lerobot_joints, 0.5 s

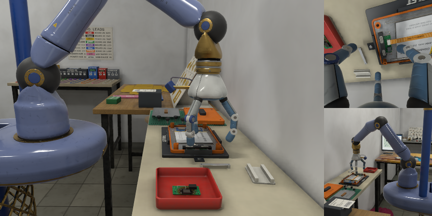R joints -13 31 -36 100 18 55 -76, 513 -121 858, 0 -5 -100, 67 74 -4, 99, tips 0 -62 146, 48 28 147, -48 28 147. Torso joints 425. Base. Camera 398 -673 1047, 1 98 -22, 100 -1 1
{"j1.pos": -13.5, "j2.pos": 30.6, "j3.pos": -35.6, "j4.pos": 99.6, "j5.pos": 17.8, "j6.pos": 55.0, "j7.pos": -76.0, "grip.pos": 70, "thumb_x.pos": 0.0, "thumb_y.pos": -61.6, "thumb_z.pos": 146.4, "index_x.pos": 48.2, "index_y.pos": 27.9, "index_z.pos": 146.7, "middle_x.pos": -48.4, "middle_y.pos": 27.8, "middle_z.pos": 146.6, "t1.pos": 424.8, "forward.pos": 0.0, "left.pos": 0.0, "turn_left.pos": 0.0}

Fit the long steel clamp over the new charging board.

{"j1.pos": 0.3, "j2.pos": 34.0, "j3.pos": -27.9, "j4.pos": 92.6, "j5.pos": 13.2, "j6.pos": 55.0, "j7.pos": -116.0, "grip.pos": 57, "thumb_x.pos": 0.0, "thumb_y.pos": -52.7, "thumb_z.pos": 146.5, "index_x.pos": 39.4, "index_y.pos": 22.8, "index_z.pos": 146.2, "middle_x.pos": -39.2, "middle_y.pos": 22.6, "middle_z.pos": 146.2, "t1.pos": 424.7, "forward.pos": 0.0, "left.pos": 0.0, "turn_left.pos": 0.0}
